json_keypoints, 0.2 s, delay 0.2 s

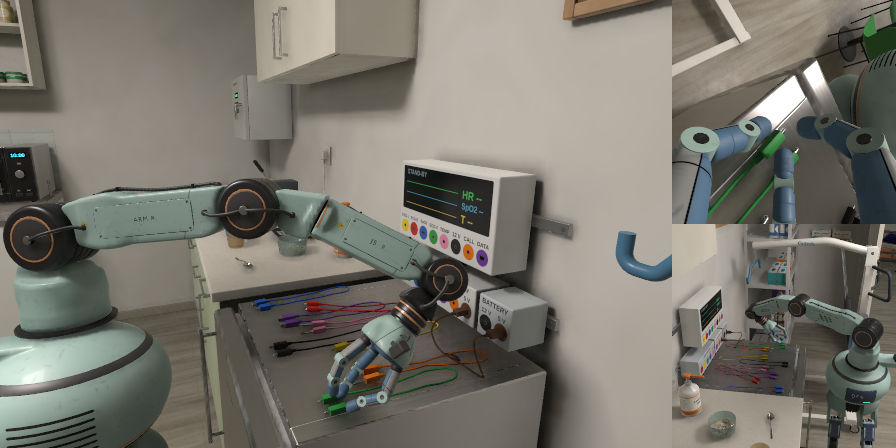R -359 -433 44, -2 73 -68, 86 37 37, 26, tips 0 -21 147, 18 11 146, -18 10 147. Base. Camera -911 -195 483, 90 -37 -24, -38 -93 0
{"arm": {"points": [-355.9, -520.8, 125.6, -378.2, -441.5, 35.4, -339.2, -424.7, 52.0], "thumb": [0.0, -20.7, 146.6], "index": [18.0, 10.6, 146.3], "middle": [-18.1, 10.2, 146.5]}, "base": [0.0, 0.0, 0.000]}

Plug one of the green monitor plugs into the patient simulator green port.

{"arm": {"points": [-348.5, -523.5, 117.6, -367.1, -442.3, 29.1, -333.4, -428.3, 43.5], "thumb": [0.0, -16.2, 145.1], "index": [13.5, 7.6, 144.3], "middle": [-13.1, 7.7, 144.5]}}
